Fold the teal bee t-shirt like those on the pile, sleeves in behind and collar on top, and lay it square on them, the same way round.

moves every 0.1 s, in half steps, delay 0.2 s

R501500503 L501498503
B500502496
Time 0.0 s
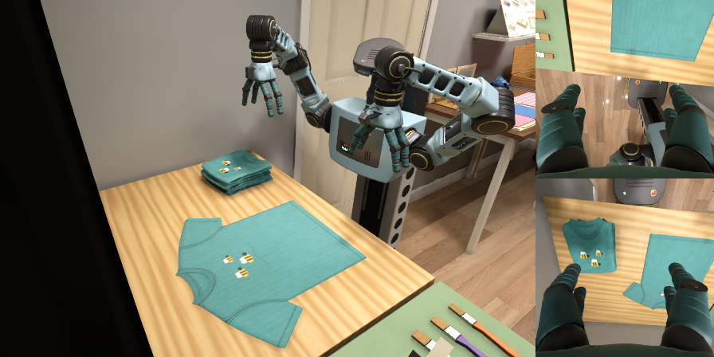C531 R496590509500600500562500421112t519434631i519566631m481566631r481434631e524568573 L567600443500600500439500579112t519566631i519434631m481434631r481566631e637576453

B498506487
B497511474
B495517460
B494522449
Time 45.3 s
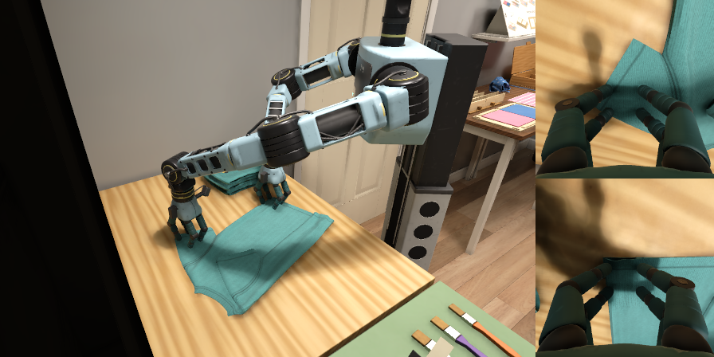C531 R503664489500600500579500438032t519476631i519524631m481524631r481476631e519588561 L444664443500600500578500438032t518524631i519476631m481476631r481524631e507578414

hold
Rm500500501
L502502501
Rt500505500i500496501m500496501r500505500 Lt500496501i500505500m500505500r500495500
Ri500496500m500495500 L502504501
R501504503i500495500m500495500r500505500 Lm500505500
Rt500505500i500495500m500494500r500505500 Lt499495500i500505500m500505500r500495500
Rt500505500i500495500m500495500r500505500 Lt499494500i500505500m500505500r500495500
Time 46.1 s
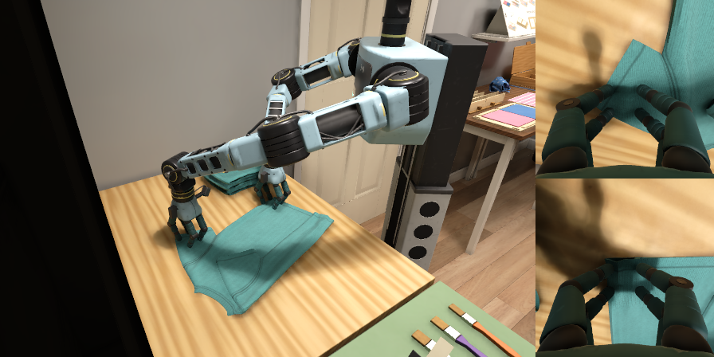C531 R504664489500600499579499438025t518480631i519522631m481521631r481479631e519588561 L444664443500600500578500438026t519521631i519479631m481479631r481521631e507578414

Ri500495500m500495500r500505500 Lt500494500m500505500r500495500
Rt500505500i500495500m500495500r500505500 Lt500494500i500505500m500505500r500495500
Rt501505500i500495500m500495500r500505500 Lt500494500i500504500m500505500r500495500
Ri500495500m500495500r500505500 Lt500494500i500504500m500505500r500495500
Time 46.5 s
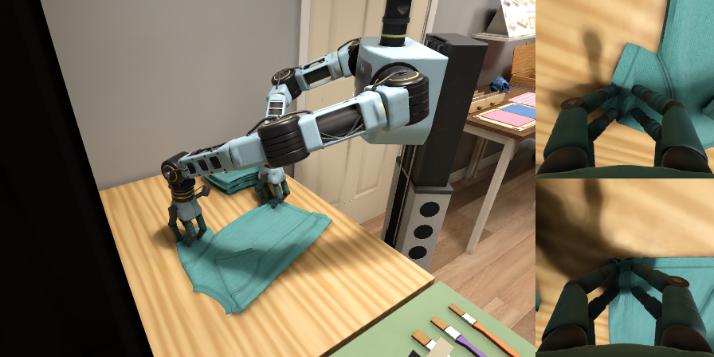C531 R504664489500600499579499438017t518485631i519517631m481517631r481483631e519588561 L444664443500600500578500438017t518516631i519483631m481484631r481517631e507578414

Rt500505500i500495500m500495500r500505500 Lt500494500i500504500m500505500r500495500
Rt500505500i500495500m500495500r500505500 Lt500494500i500504500m500505500r500495500
Rt500505500i500495500m500495500r500505500 Lt500494499i500504500m500505500r500495500
Rt500505500i500495500m500495500r500505500 Lt500494499i500504500m500505500r500495500
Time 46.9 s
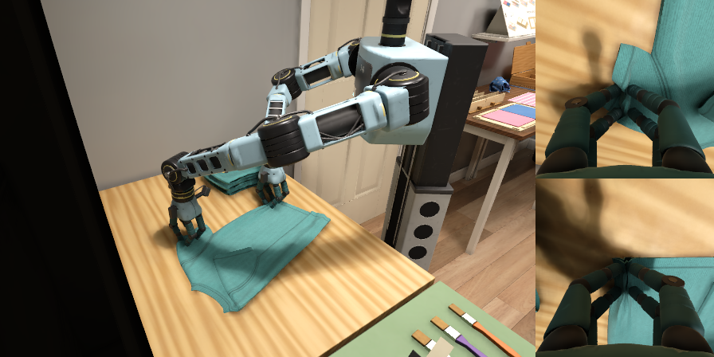C531 R504664489500600499579499438005t519490631i519512631m481512631r481489631e519588561 L444664443500600500578500438005t519509631i519488631m481489631r481511631e507578414

R502504501t500506500i500494500m500494500r500506500 Lt500494500i500505500m500505500r500495500
Rt500502499i500499499m500494499r500507499 L503504499t500499500m500506500r500494500
Ri500499499m500493499r500508499 Lt500499499i500501499m500507499r500493499
Rt500508497i500491496m500491496r500510496 Lt500496498i500504498m500504498r500496498
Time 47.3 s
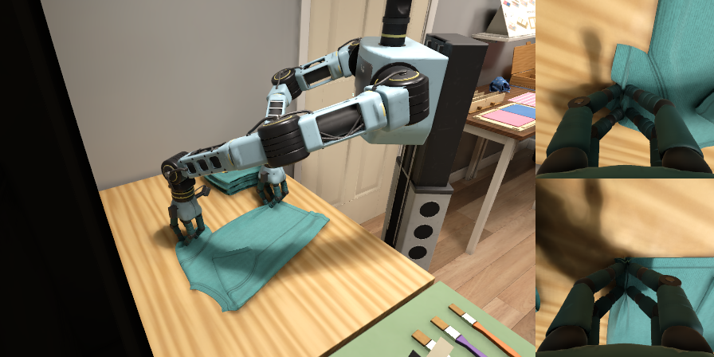C531 R504663489500600500579499438003t519493632i519511632m481510632r481491632e519588561 L444664443500600500578500438001t518506632i519489632m481491632r481509632e507578414

R501504503t500517492i500476489m500477488r500523487 Lt500486494i500517492m500518491r500482491
Rt500524486i500465479m500465477r500534476 L503504499t500478488i500529483m500530481r500470481
Rt500527483i500461474m500462472r500537471 Lt500473483i500538474m500538472r500462472
hold
hold
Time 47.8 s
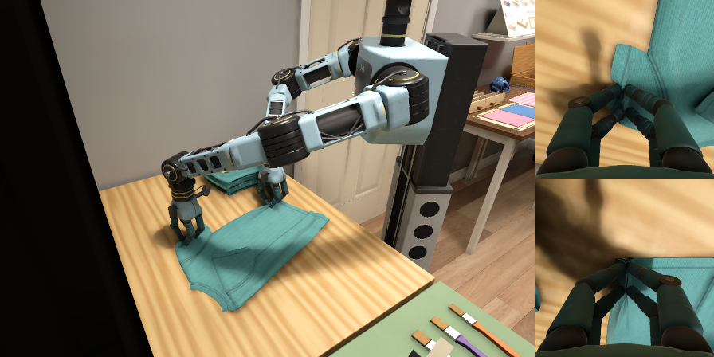C531 R504663489500600499579500438001t519494632i519511632m481509632r481493632e519588561 L444663443500600500578500438000t518506632i519489632m481492632r481508632e507578414

R502504501r500537472
L503504499
hold
hold
R500506500
hold
R502504501
L502506501
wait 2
L504504500
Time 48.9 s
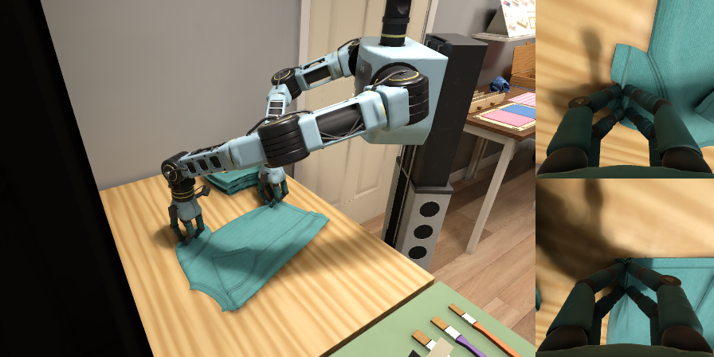C531 R504663489500600499579500438001t518494632i519511632m481509632r481493632e519588561 L444664443500600500578500438000t518505632i519490631m481492632r481508632e507578414

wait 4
L503502499
R502504501502500501500 L505500498
R502502501504500502500 L505494498502500501500
L508488497
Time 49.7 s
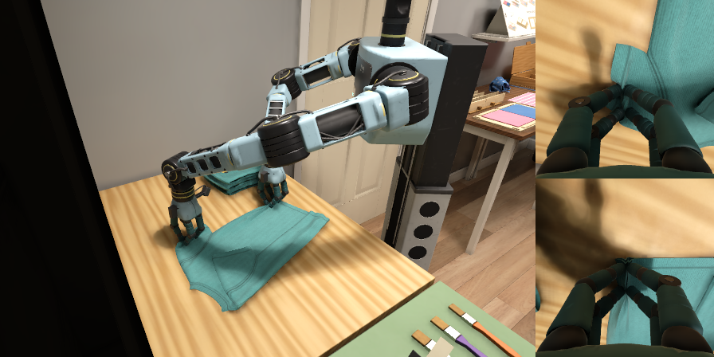C531 R504663489500600499579500438001t518494632i519511632m481509632r481493632e519588561 L444663443500600500578500438000t518505632i519490631m481492632r481508632e507578414

R503498499505500504500 L509482495503500503500
R504496500 L509476493505500504500
R505494498504500506500 L515472491505500504500
R508492497504500506500 L515466489504500506500
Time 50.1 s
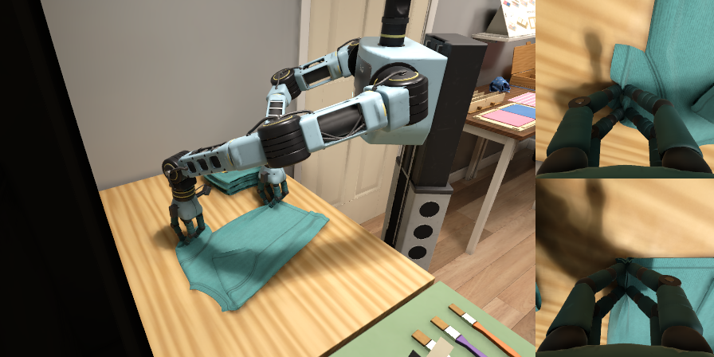C531 R504663489499600501578501438001t518494632i519511632m481509632r481493632e518587560 L444662443499600501578501438000t518505632i519490631m481492632r481508632e508576411

R509490495506500507500 L519464486504500506500
R509490495506500507500 L522464485506500507500
R508490497506500507500 L525464482506500507500
R509490495506500507500 L528466481507500505500
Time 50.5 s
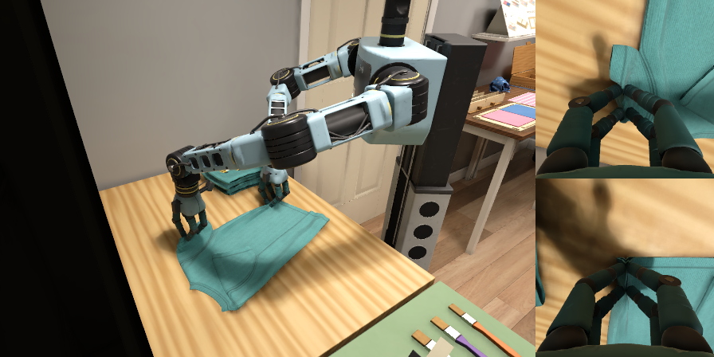C531 R504662488495600504578506438001t518494632i519511632m481509632r481493632e518587558 L447656440495600504578506438000t518505632i519489631m481492632r481508632e511571400

R509490495506500507500 L528468479507500505500
R509490495506500507500 L528472479506500507500
R509490495506500507500 L531474478506500507500
R511492494506500507500 L532476477504500506500
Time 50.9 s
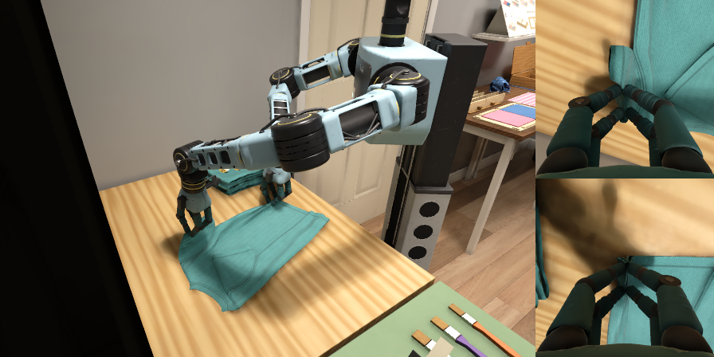C531 R505660487491599508578512438001t518494632i519511632m481509632r481493632e517586556 L451650437491599508578512439000t518505632i519489631m481492632r481508632e516568391

R511492494506500507500 L533478475504500506500
R511494494504500506500 L533484475505500504500
R511494494506500507500 L534488476507500505500e535490463
R511496494505500509500 L534490476506500507500e537490464
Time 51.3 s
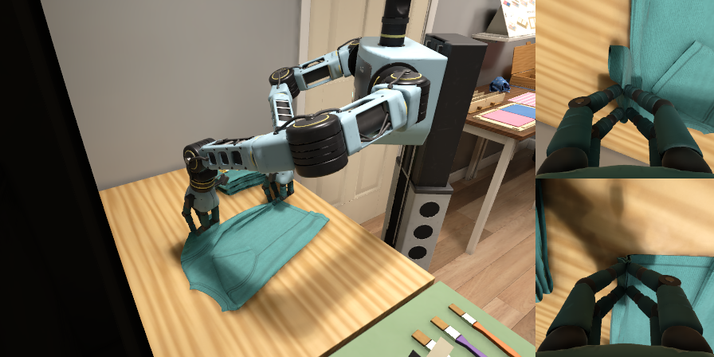C531 R507659486488599511577517439001t518494632i519511632m481509632r481493632e516585554 L456646433487599510577516439000t518505632i519489631m481492632r481508632e521566384

R511496494505500509500 L534492476506500507500
R511496494506500507500 L535496474506500507500
R511498494506500507500 L534500476506500507500
R511500494506500507500 L534506476504500506500
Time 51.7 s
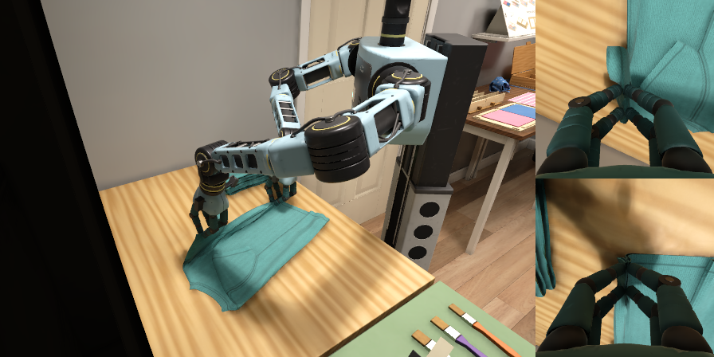C531 R508658485483598514577522440001t518494632i519511632m481509632r481493632e516585551 L461645428483598514577522440000t518505632i519489631m481492632r481508632e528565377

R511500494504500506500 L533510475504500506500
R510500496504500506500 L533512475505502504500
R510502496506500507500 L532514477507502505500
R510502496506500507500 L531518478506500507500
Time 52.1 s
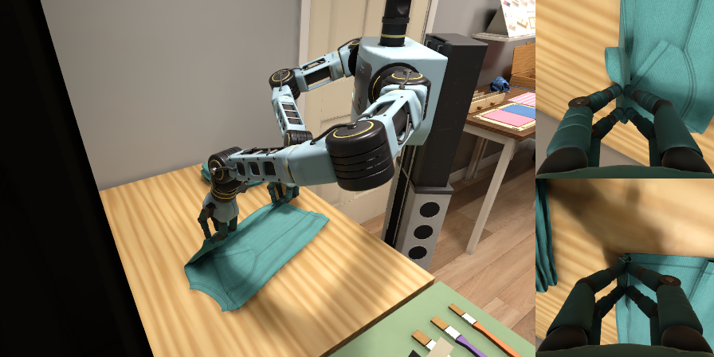C531 R510658483479596517576527440001t518494632i519511632m481509632r481493632e516585548 L467646424479596516576527441000t518505632i519489632m481492632r481508632e536565372

R511504494506500507500 L528522479506500507500
R511504494505500509500 L528524481506500507500
R509506495505500509500 L525526482506500507500
R508506497506498507500 L525528482506500507500
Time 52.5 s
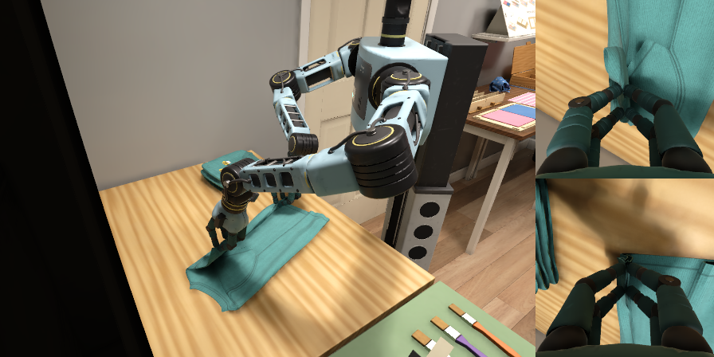C531 R511658482475595520574532441001t518494632i519510632m481509632r481493632e516586544 L472649419475595520575532441000t518505632i519489632m481492632r481508632e543566368

R508506497504500506500 L522528485504500506500
R505506498504500506500 L520528489504500506500
R505506498504500506500 L515526491504500506500
R504504500504500506500 L514524493504500506500
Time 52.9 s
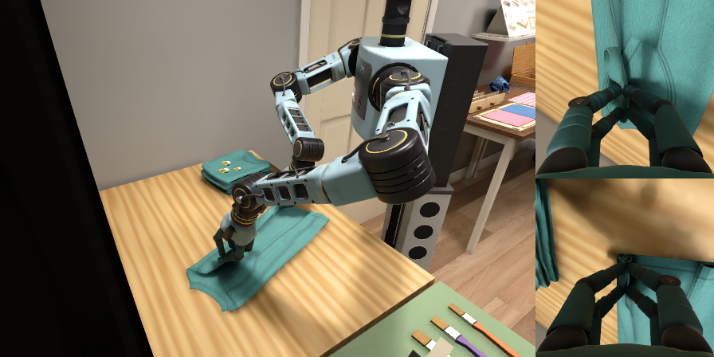C531 R512660481471593523573537443001t518494632i519510632m481509632r481493632e517587541 L476654416472593523573537442000t518505632i519489632m481492632r481508632e548567366

R504504500 L509518493
R504502500503500503500 L509516495503500503500
R504502502 L505510498
L504508500501500503500
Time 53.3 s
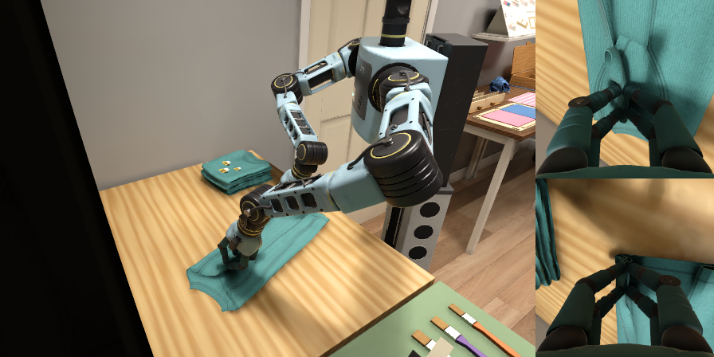C531 R513661481468591525572541443001t518494632i519510632m481509632r481493632e518587539 L478658414469591525572540443000t519505632i519489632m481492632r481508632e550567365

hold
hold
R502500501
hold
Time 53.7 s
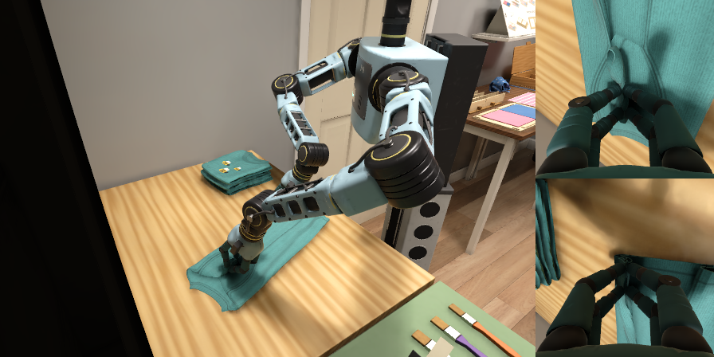C531 R513661481468591526572542444001t518494632i519510632m481509632r481493632e518587538 L478660414467591526571542444000t519505632i519489632m481492632r481508632e550568365

hold
R504500500 L504498500
R507498499 L507498499
R510498496 L510498498
R514498493 L510496496
R514498493 L509496495
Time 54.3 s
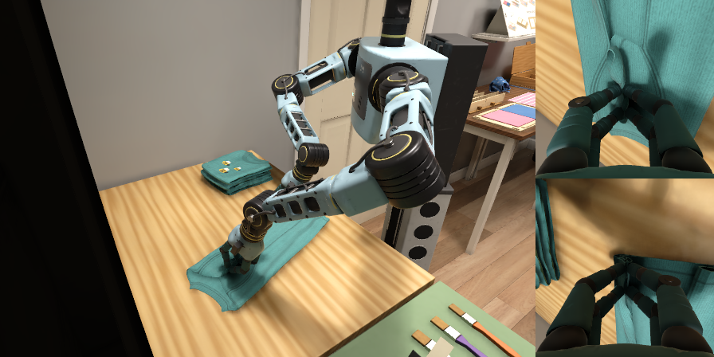C531 R514661480468591526571542444001t518494632i519510632m481509632r481493632e518588537 L479660414467591526571542444000t519505632i519489632m481492632r481508632e551568365

R511498494 L508498497
hold
hold
L502498501
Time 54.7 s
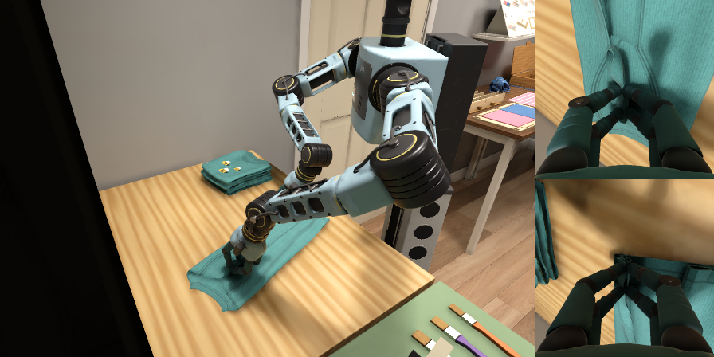C531 R515661479468591526572542444001t518494632i519510632m481509632r481493632e518588536 L480660413467591526571542444000t519505632i519489632m481492632r481508632e552567364

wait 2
Rt500523486i500467478m500467477r500533476 Lt500478486i500534478m500533476r500467477
Rt500505494i500486491m500487491r500513490 Lt500496495i500514491m500514490r500487491
Rt500484499i500511499m500512499r500487498 Lt500517499i500490498m500487498r500513498
Rt500479500i500521500m500522500r500477499 Lt500521500i500480500m500478499r500523500
Rt500475500i500525501m500525500r500474500 Lt500526500i500475501m500475500r500526500
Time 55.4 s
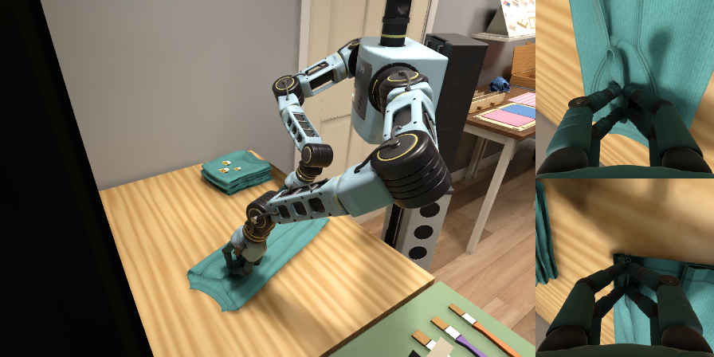C531 R516661479468591526572542444001t518492631i519509630m481509631r481492632e518588536 L480660412467591526571542444000t519507631i519490631m481491631r481508631e552567364

Rt500486500i500516501m500517500r500482500 Lt500515500i500484501m500483500r500518500
Rt500495500i500506500m500507500r500493500 Lt500506500i500493500m500493500r500507500
Li500499500m500499500
R504500502i500501500r500501500 Li500501500m500501500r500499500
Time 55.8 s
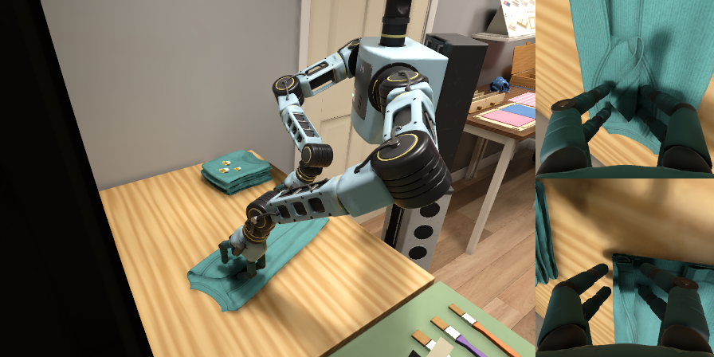C531 R515661479468591526571542444044t518469631i519529631m481529631r481470631e518588536 L480660412467591526571542444044t519530631i519470631m481470631r481529631e552567364

R504498500 L504496502t500496499i500507499m500507499r500494499
Rm500502500 Lt500493499i500513498m500512498r500488498
Ri500502500 L504496502i500510498m500510498r500491498
R502496501i500501500 L502496501i500505500m500506500r500495500
L503494499t500498500
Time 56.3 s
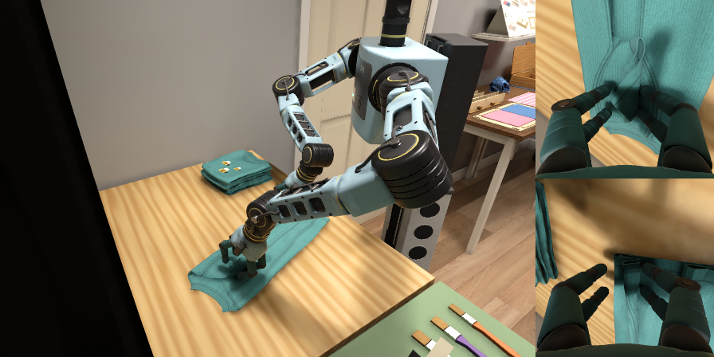C531 R516660479468591526572542444044t518469631i519530631m481530631r481469631e518588536 L480660412467591526571542444034t519526630i519476630m481476630r481524630e553567364

R504496500 L504494500t500506501i500490502m500491502r500509502
R504496500m500500501 Lm500490501
Rm500499500 L504496502m500491501
R502496501 L504494502
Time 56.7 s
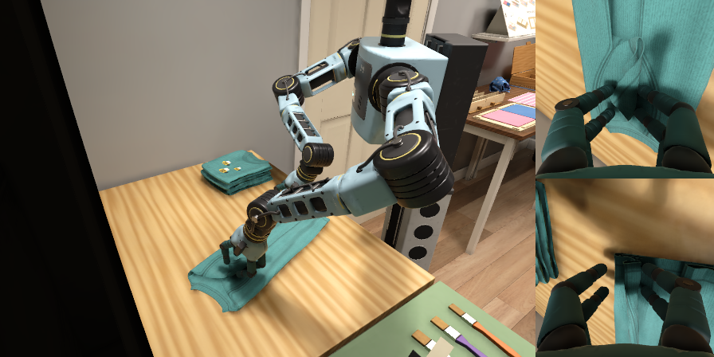C531 R516660478468591526572542444045t518469631i519531631m481531631r481469631e518588536 L481659412467591526571542444035t519526630i519476631m481476631r481524630e553567364

R502496501 Lr500502500
hold
R504498502 L502496501
R504498502
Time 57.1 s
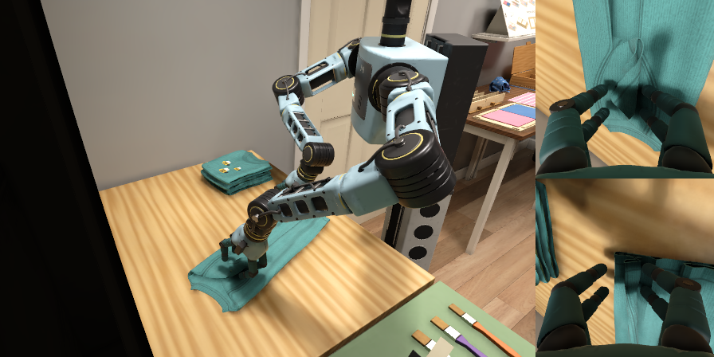C531 R516660478468591526572542444045t518469631i519531631m481530631r481469631e518588535 L481658412467591526571542444044t519530631i519470631m481470631r481530631e554567364

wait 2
R501498503498500499500 L503498503499500497500t500506500i500494500m500494500r500506500
R499498502495500496500 L501496503496500494500t500513500i500487500m500487500r500513500
R499498502491500490500 L499496506489500489500r500512500
R497500503487500484500 L497496507485500485500
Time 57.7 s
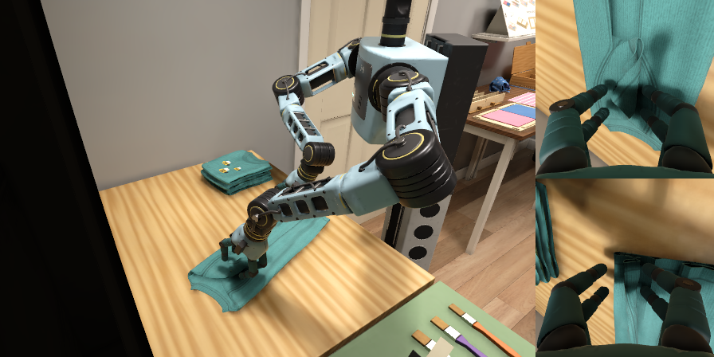C531 R516659478468591526572541444045t518469631i519531631m481530631r481469631e518588536 L481658412468591526572541444049t519533631i519468631m481468631r481532631e553567364

R498500504483500480500 L495496511483500480500
R498502506480500476500 L495496511480498476500
R498502506479500474500 L495498511479498474500
R498502504477500473500 L496500509477500473500e435498531
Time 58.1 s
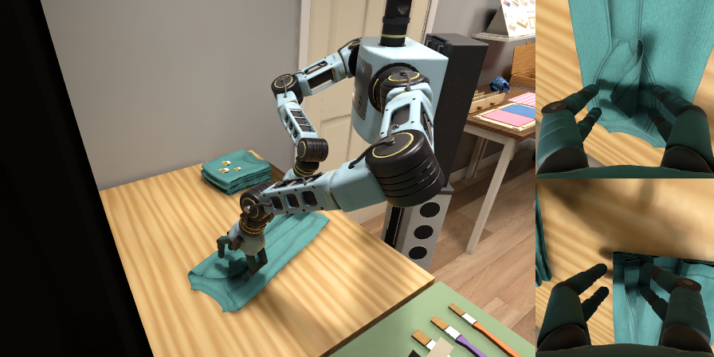C531 R516659478476595520575531441045t518469631i519531631m481530631r481469631e518588540 L480658413476595519574531441069t519543631i519458631m481458631r481542631e549567365

R498502504477500473500 L496502509477500473500
R498502504478500475500 L498506506479500474500
R498504504481500479500 L498506506482500477500
R499504502486500483500 L498506504486500483500
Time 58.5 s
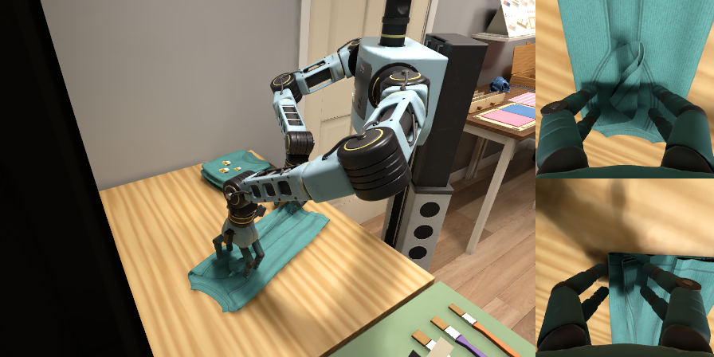C531 R516660478494600505578508438045t518469631i519531631m481530631r481469631e518589551 L480659414494600505579508439070t519543631i519457631m481457631r481543631e536567372

R501502503491500490500
L504502502
R504500500 L504500500
R505500498 L507500499
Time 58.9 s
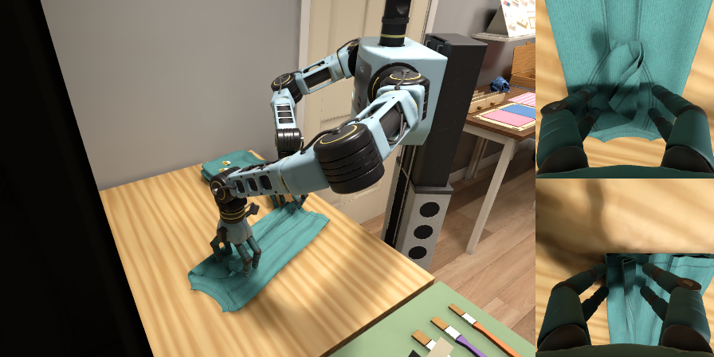C531 R515661478503600497579496438045t518469631i519531631m481530631r481469631e519591555 L479660414504600497579495438070t519543631i519457631m481457631r481543631e531568375

R508500497 L508498497
R510498498 L511498494
R513498495 L515498491
R514498493 L518498488
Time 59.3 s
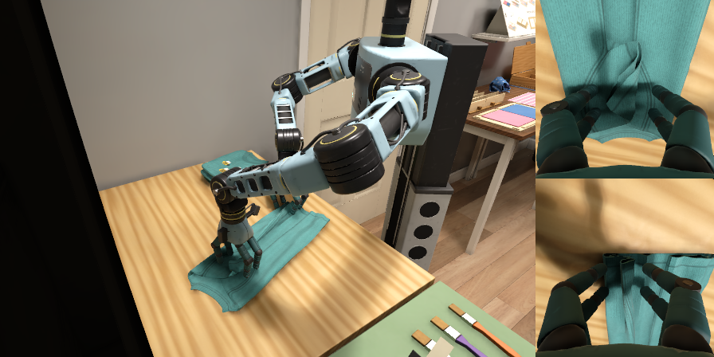C531 R516661478504600497578495438045t518469631i519531631m481530631r481469631e519591555 L480660414504600497579495438070t519543631i519457631m481457631r481543631e532568375

R515500489 L521498487
R518500488 L523498486
R518500488 L523498486
R518500488 L524498484
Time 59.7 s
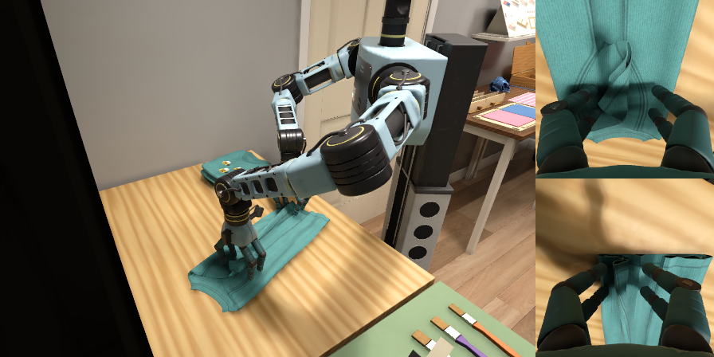C531 R518661476504600497579495438045t518469631i519531631m481530631r481469631e519591553 L483660411504600497579495438070t519543631i519457631m481457631r481543631e535568372

R517500490 L524498484
R518498488r500501500 L524500484
R518498488 L524500484
R518500488 L523498486
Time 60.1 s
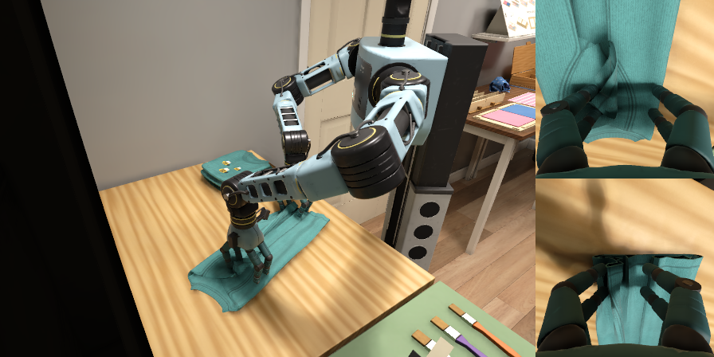C531 R521661474504600497578495438045t518469631i519531631m481530631r481469631e519592551 L487660409503600497579495438070t519543631i519457631m481457631r481543631e538567370

R519500491 L524498484
R520500489 L524498484
R520498489 L524498484
R518498488 L523498486
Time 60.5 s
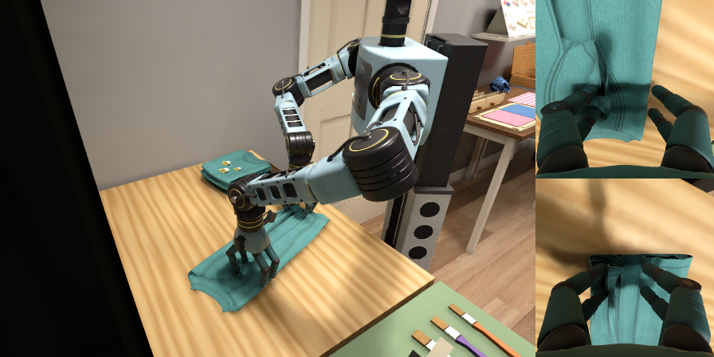C531 R524661472503600497578495438045t518469631i519531631m481530631r481469631e519593549 L491660406503600497579495438070t519543631i519457631m481457631r481543631e543567368

R518498488 L522498485
R518498488 L523498486
R517494490 L522496483
R515490491 L524494484
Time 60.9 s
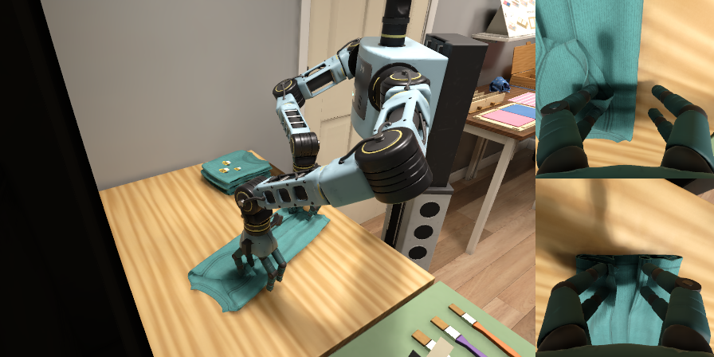C531 R527661470504600497578495438045t518469631i519531631m481530631r481470631e520593547 L494660403503600497579495438070t519543631i519457631m481457631r481543631e547566366

R512484492 L521488487
R511482494 L517482490
R510482496 L514478493
R508482497 L511478494
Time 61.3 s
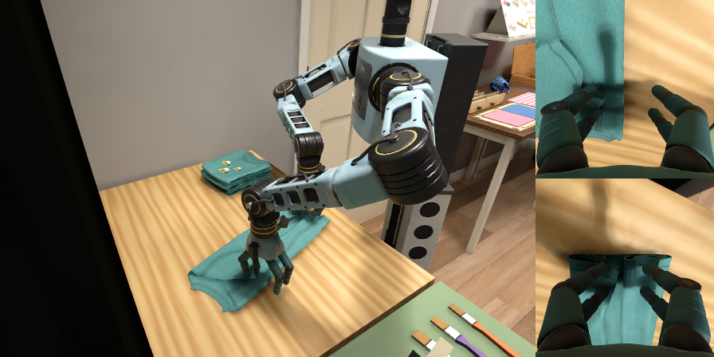C531 R530659468504600497578495438045t518469631i519531631m481530631r481470631e520594545 L498659400504600497579495438070t519543631i519457631m481457631r481543631e552566365

R505484498 L509480495
R504488500 L506482496
R504492502 L504486500
R504494502
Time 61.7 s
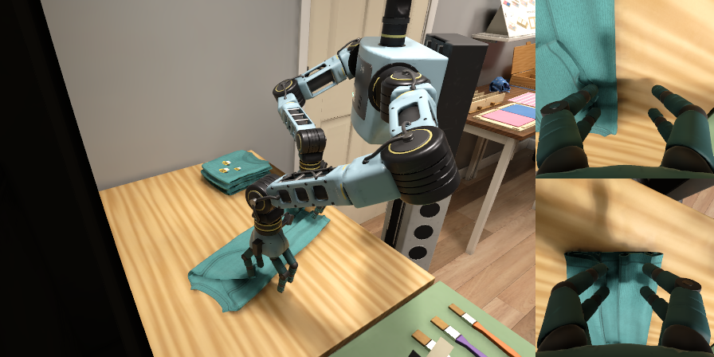C531 R531656467503600497579495438045t518469631i519531631m481530631r481470631e520593544 L500655398504600497579495438070t519543631i519457631m481457631r481543631e555565363

L504496502
hold
R502498501 L502498501
hold
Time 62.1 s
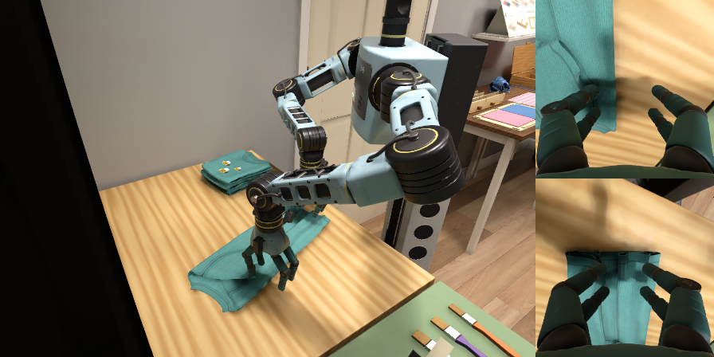C531 R531655466504600497579495438045t518469631i519531631m481530631r481470631e519592544 L500654398504600497579495438070t519543631i519457631m481457631r481543631e556565363

hold
R500496504500498500500 L503494503500502500500t500495500i500510500m500510500r500495500
R499494506 L505492504500504500500
R496490509501496503500 L508486508502506501500t500495500i500505500m500505500r500495500
R495486511501494503500 L511482511501508503500t500495500i500504500m500504500r500495500
R495484513503492503500 L512476514503510503500t500495500r500495500
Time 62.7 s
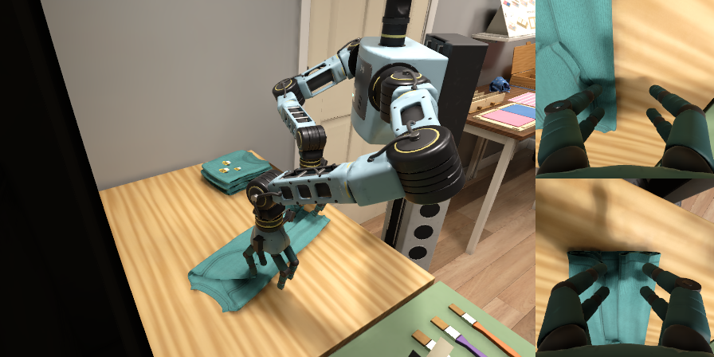C531 R531654467504600497579495439045t518469631i519531631m481530631r481470631e519592544 L501653398504600497578495437059t519539631i519464631m481464631r481539631e557565363

R494482515503492503500 L512476514503512503500t500499500r500498500
R494484515503492503500 L510476513503514503500t500493499i500512498m500512498r500489499
R494484515503492503500 L510478513504512502500t500499500i500501500m500501500r500499500
R495486511 L509480510502510501500t500493499i500510498m500510498r500490498
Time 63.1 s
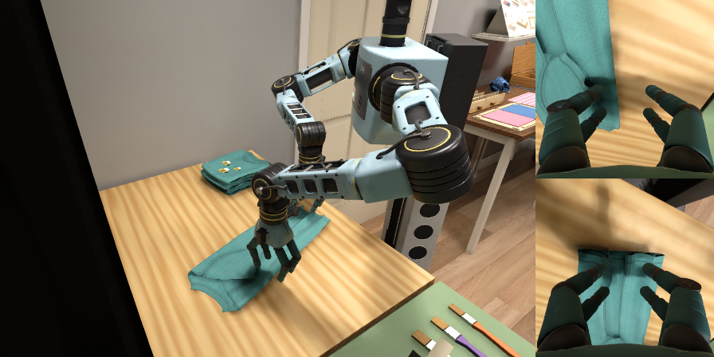C531 R529651469501600499582498443045t518469631i519531631m481530631r481470631e518590546 L502649400501600499573498431051t519534631i519468631m481468631r481534631e560564362

R498490510501496503500 L508486508502506501500t500501500i500496500m500496500r500502500
hold
Lt500503501i500494501m500494501
hold
